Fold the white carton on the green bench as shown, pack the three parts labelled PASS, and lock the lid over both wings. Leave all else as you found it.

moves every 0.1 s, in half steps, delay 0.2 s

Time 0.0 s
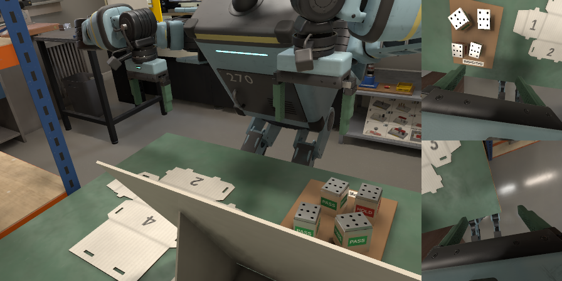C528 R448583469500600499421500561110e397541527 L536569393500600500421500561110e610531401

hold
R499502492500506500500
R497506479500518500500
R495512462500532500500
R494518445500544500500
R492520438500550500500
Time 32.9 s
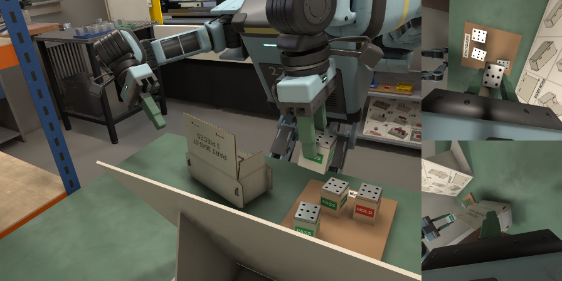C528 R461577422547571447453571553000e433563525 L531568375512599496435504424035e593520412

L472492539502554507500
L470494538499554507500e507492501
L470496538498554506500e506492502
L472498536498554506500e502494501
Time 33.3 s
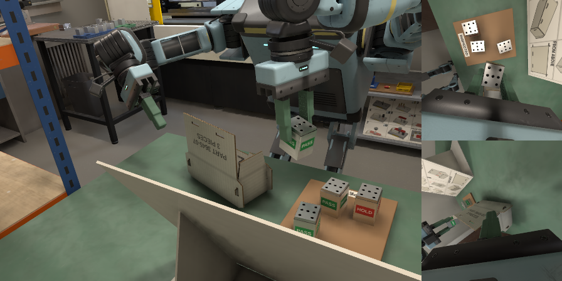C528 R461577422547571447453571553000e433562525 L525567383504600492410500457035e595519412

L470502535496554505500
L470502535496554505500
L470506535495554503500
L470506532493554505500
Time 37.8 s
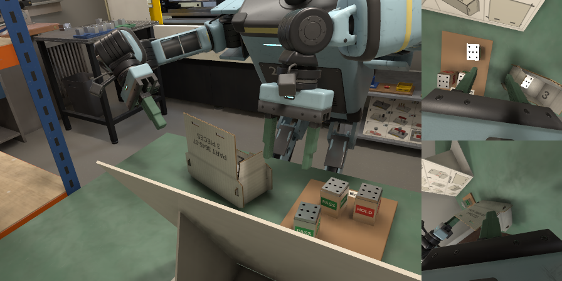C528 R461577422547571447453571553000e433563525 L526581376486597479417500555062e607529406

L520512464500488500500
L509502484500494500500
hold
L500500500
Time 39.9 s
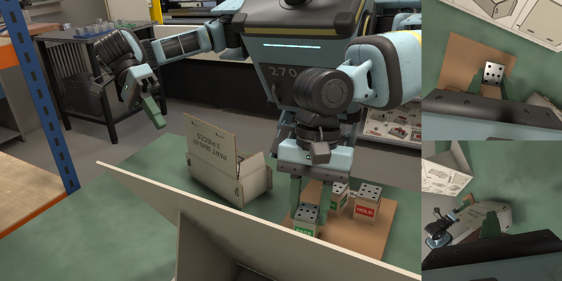C528 R461577422547571447453571553000e433563525 L529600365489597477410500544035e607538404

hold
L500476500
L500450500
L502418504
L501402517500502500500e505450512
L488408542498506499500
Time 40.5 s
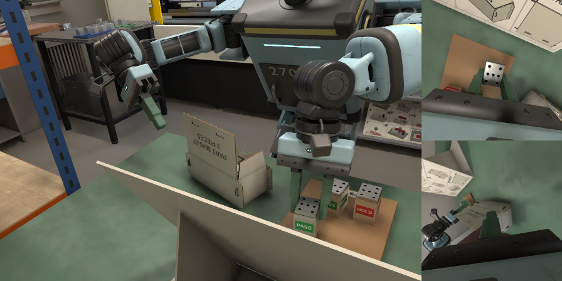C528 R461577422547571447453571553000e432563525 L529593365489597477410500544035e607534405

L472432570498512499500
L462450585500514500500
L458456590502514501500
L457464594503516500500
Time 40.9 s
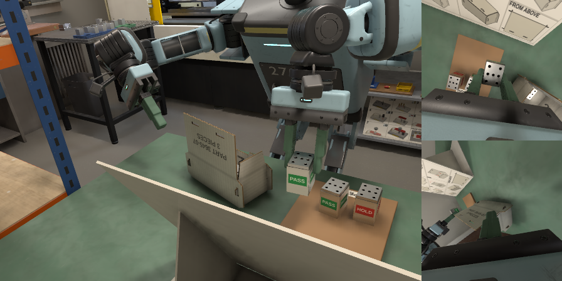C528 R461577422547571447453571553000e433563525 L526576377488597477413501550035e606524408

L452470596500518500500e467470517
L448480595500518500500e459474518
L442488593500518500500e450482518
L435502586502520501500e440494518
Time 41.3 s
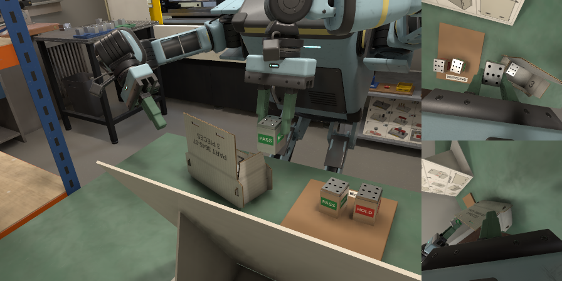C528 R461577422547571447453571553000e433562525 L516568397485597479420500560035e599519411

L428514578502522501500e435502518
L427524564500522500500e432510518
L433530548499518502500e438514518
L447526531500514503500
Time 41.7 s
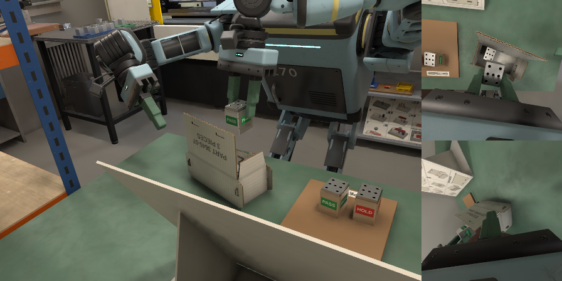C528 R461577422547571447453571553000e433562525 L501570415482597482430500572035e585519415

L469516515499508502500
L486506504499504502500
L496502502
hold
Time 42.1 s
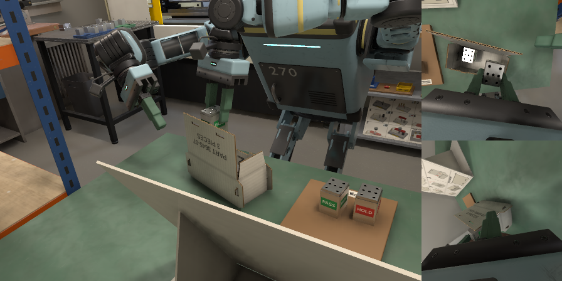C528 R461577422547571447453571553000e433562525 L492575421480597483437500578035e578521418

hold
L497510495
L492524491
L489542491
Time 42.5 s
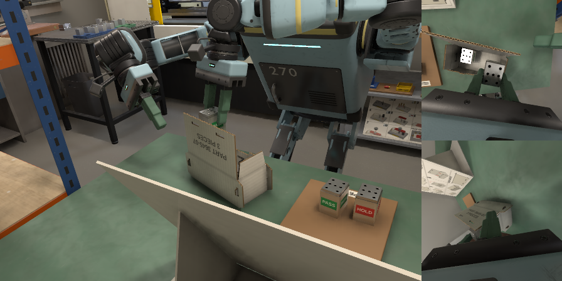C528 R461577422547571447453571553000e433562525 L491577420480597484437500578035e578522417

L488556490
L491562492
L495562496
L497558497
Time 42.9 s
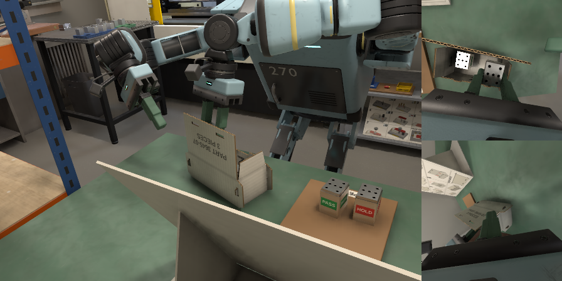C528 R461577422547571447453571553000e433562525 L489587418480597484437500578035e575528416

L497554497
L498546499e493516499
L498534499
L499520502
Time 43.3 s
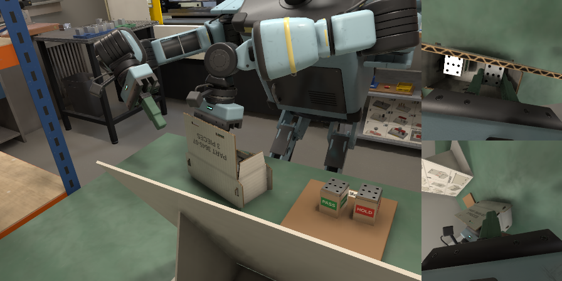C528 R461577422547571447453571553000e433563525 L488599418480597483437500578035e574534415

L500512500500498500510
L500506500500498500507
hold
hold
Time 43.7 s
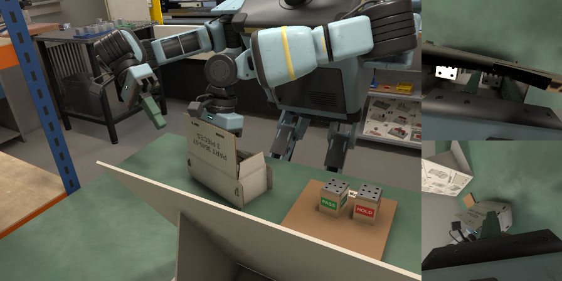C528 R461577422547571447453571553000e433563525 L488603418480597483436500577042e573535415

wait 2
L502486501
L503470503
L509446505
L513428509
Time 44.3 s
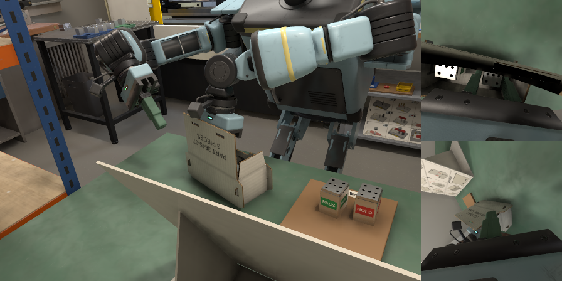C528 R461577422547571447453571553000e432563525 L488600418480596483436500577042e574534415

L515416513
L521416512
L538432495503498497500
L556450477505496494520e549472489
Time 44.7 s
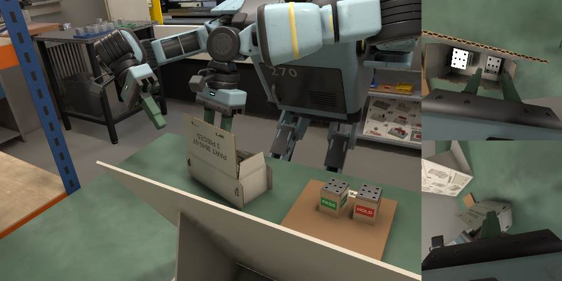C528 R461577422547571447453571553000e433563525 L491585420480596483437500577042e578525416

L573476460508496494500e564484481
L584496448509494492500
L587506440509492489500
L587506438508492491500
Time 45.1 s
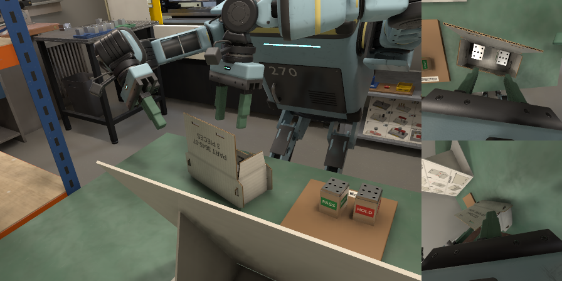C528 R461577422547571447453571553000e433563525 L504576414484598487434499576062e592522412

L586508436508492491500
L584510438509492489500e566512488
L583514437509492489500e559508492
L581514435508492491500
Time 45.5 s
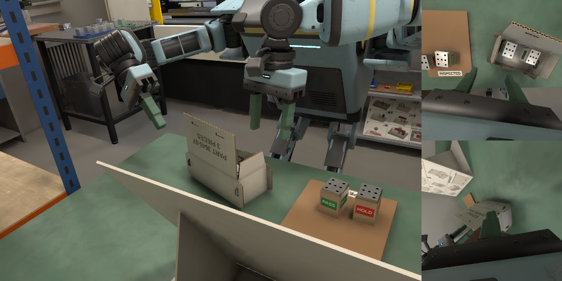C528 R461577422547571447453571553000e433563525 L523578401491599492430499571062e606525408

L577516440508494491500
L568518448506494492500
L546514461504496493500
L528508476501498496500
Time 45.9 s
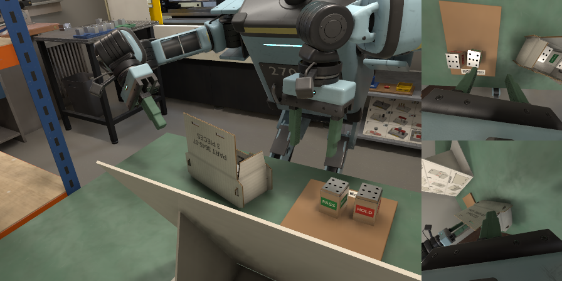C528 R461577422547571447453571553000e433563525 L540581388497600499426499568062e617529406

L512504489
hold
hold
hold
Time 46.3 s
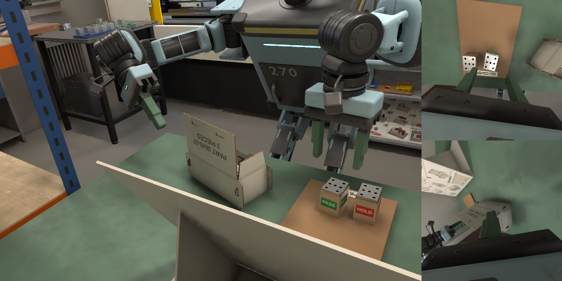C528 R461577422547571447453571553000e433563525 L546583383500600500425500567062e619530406

hold
hold
hold
L499498502
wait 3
L501516498501498498484
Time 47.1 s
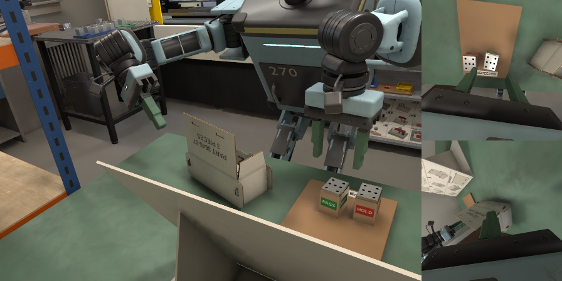C528 R461577422547571447453571553000e433563525 L546582383500600500425500567062e619530406

L503534497
L504548495
L505554497e508518496
L504552498e505516497
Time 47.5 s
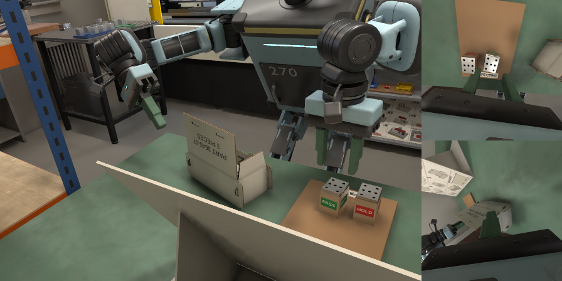C528 R461577422547571447453571553000e433563525 L546589382501600500425500566046e619533405

L500544500e503516497
L500532500e501510498
L500518500e501510498
L500506500e503504500
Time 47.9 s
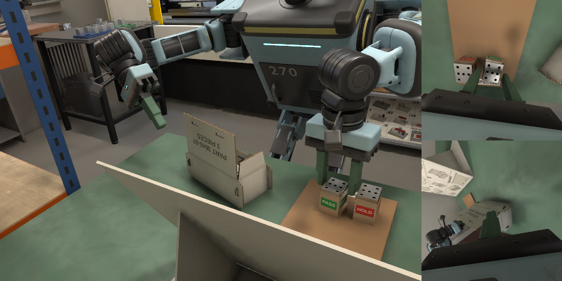C528 R461577422547571447453571553000e433563525 L547598382501600500425500566046e619536404

hold
L500500500
L500500500500500500474
hold
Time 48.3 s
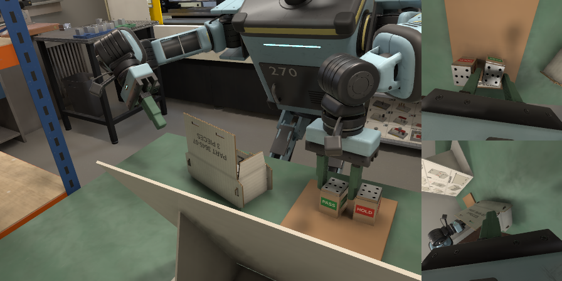C528 R461577422547571447453571553000e433563525 L547599382500600500425500566046e619536404

L500500500
hold
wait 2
L500478500
L500450500
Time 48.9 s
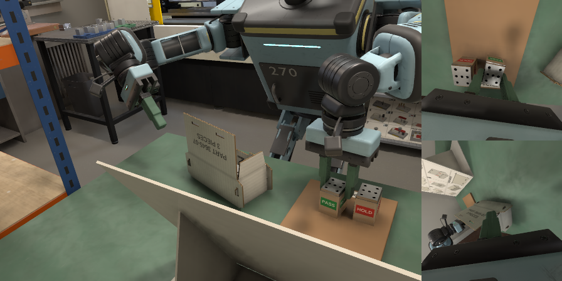C528 R461577422547571447453571553000e433563525 L547599382500600500425500566035e619536404

L497418500
L492400506
L467412527500502500500e472458511
L441434547500504500500e456460512
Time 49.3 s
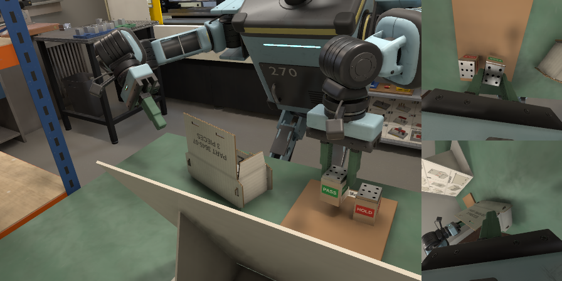C528 R461577422547571447453571553000e433563525 L546587382500600500425500566035e619531406

L425448560500506500500e439462513
L423454563500508500500
L420462563500510500500
L416472562499510502500
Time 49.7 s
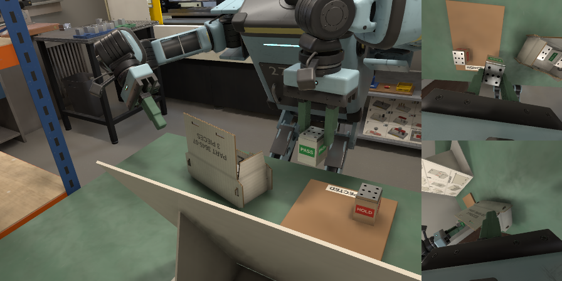C528 R461577422547571447453571553000e433562525 L534572393500600500427500568035e606523408

L411488561500510500500
L411502558500510500500e416498525
L416518549502510501500e423504526
L427528540500508503500
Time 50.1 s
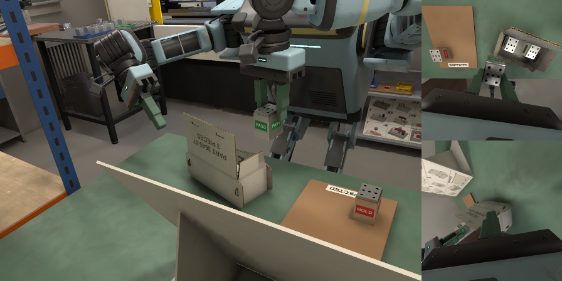C528 R461577422547571447453571553000e433563525 L515568407501600500433501574035e588521413

L448526527499506502500
L469518515
L486508507
hold
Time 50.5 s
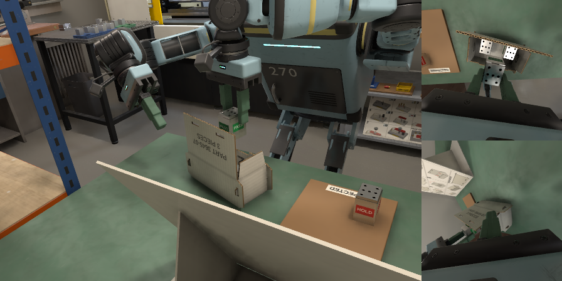C528 R461577422547571447453571553000e433563525 L501573414500600500437500577035e577523417

hold
hold
hold
L500516500
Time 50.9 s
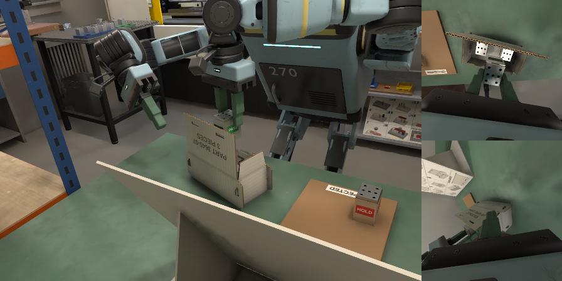C528 R461577422547571447453571553000e433563525 L500574415500600500437500577035e577524417

L500536500
L502556501
L500570503
L500578503e498530490
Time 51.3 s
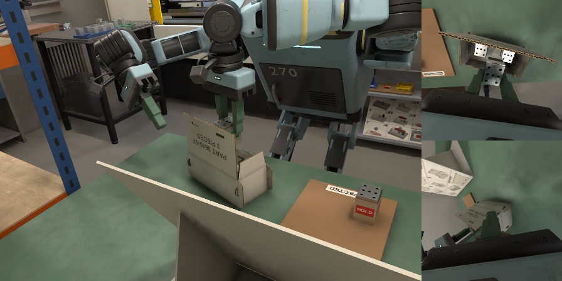C528 R461577422547571447453571553000e433563525 L500583415500600500437500577035e577527416

L500574503
L500562500
L500546500
L500528500
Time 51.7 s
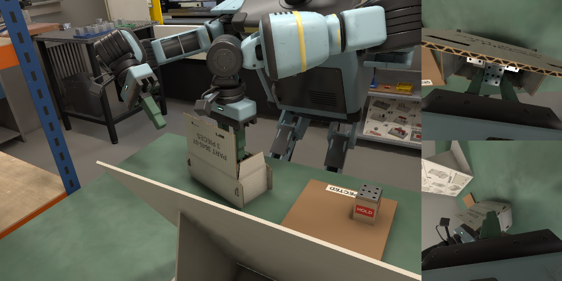C528 R461577422547571447453571553000e433562525 L500597415500600500437501577035e576534414

L502518501500502500510
L502508501500500500507
L500504500500500500500
hold
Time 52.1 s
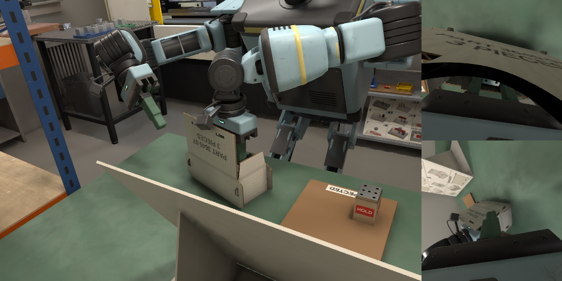C528 R461577422547571447453571553000e433562525 L500602415500600500437500578042e576536414

hold
hold
R515508513496500502500 L500486500
R533516526489502504500 L500470500
R550524534482502506500e484518552 L500446500
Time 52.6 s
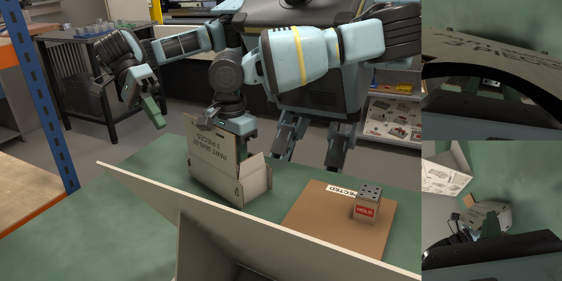C528 R461577423547570446453571553000e432563527 L500602415500600500437500578042e576536414

R560528535481502507500 L500426500
R549524526485502505500 L500416500
R531516513489502504500 L501418498500500500540
R513508503 L504434493495500509540e520460504
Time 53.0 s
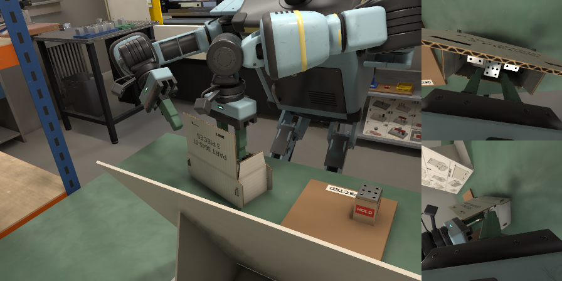C528 R473583430541565436450575544000e430567537 L500586415500600500437500578042e577530415

R504504501 L508454488492502519540
L512476479485502530540
L515496476482502537536
L515504476482502540500
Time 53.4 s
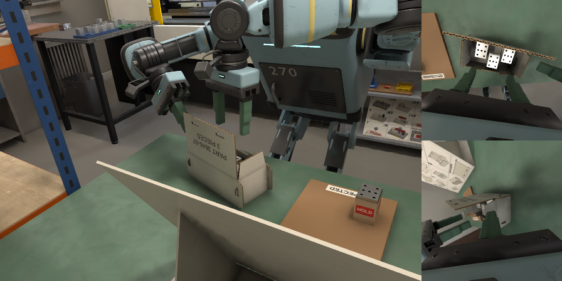C528 R475584430541564435450575543000e429568538 L501576413490599495438498578081e586523413

L514506478481504541500
L511506481480504538500
L509506484483502533500
L508504488488502524500
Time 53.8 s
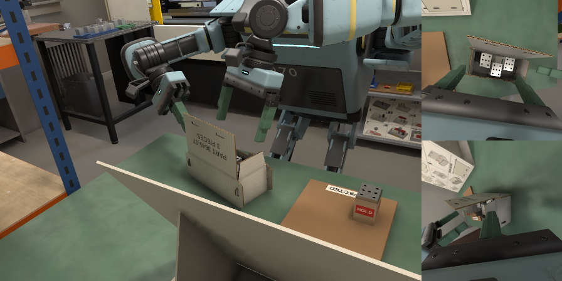C528 R475584430541564435450575543000e429568538 L504577408461590481441491581110e603525408

L504504493493502515500
hold
hold
L500500500
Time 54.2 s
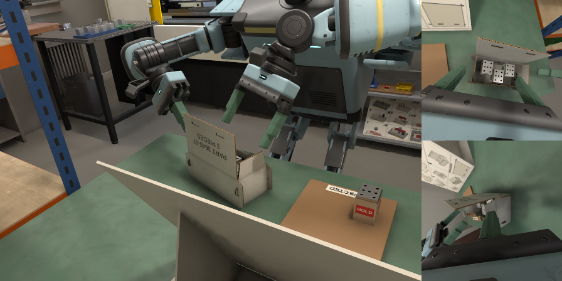C528 R475584430541564435450575543000e430568538 L506578406447581475444489582110e610528406

hold
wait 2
R503506490498502499500 L495520503e493504499
R507512480 L489540507e486508498
R511510478500502500500 L487542510
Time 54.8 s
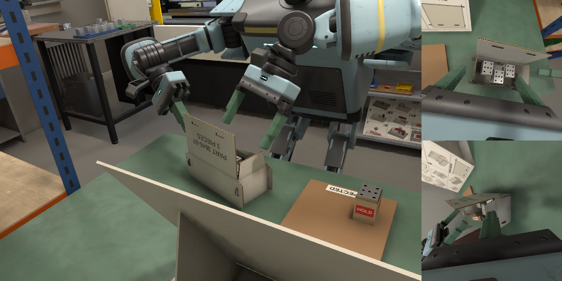C528 R475585429540563434450576542000e430568537 L505579406447581475444489582110e609528406

R512504479 L488532511
R519500477 L495518509
R523502473
R525510471
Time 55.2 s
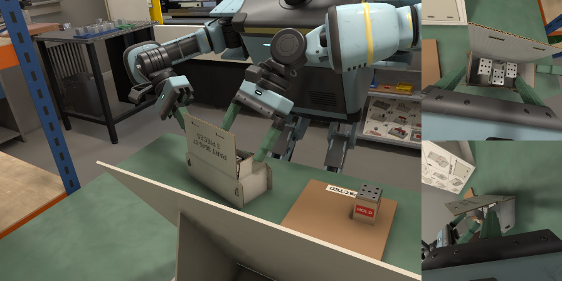C528 R478586424540563434451576543000e431569532 L503586408448581475444489582110e606530406

R524518475 L500500500
R518526481 L494500508
R514528486 L486502517
R506520492 L479510522497498497500
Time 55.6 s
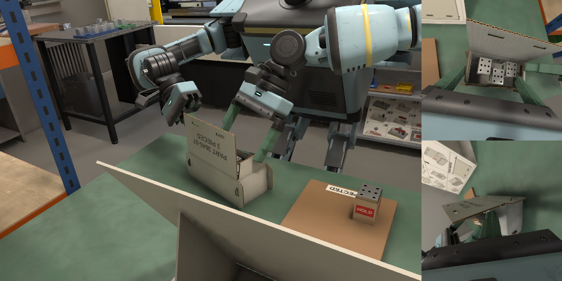C528 R483589419540563434451576543000e434571526 L503586408448581475444489582110e605530406

R504508498 L476520525493494496500
L479530519490490494500
L485534511489490491500
L492522506492494494500
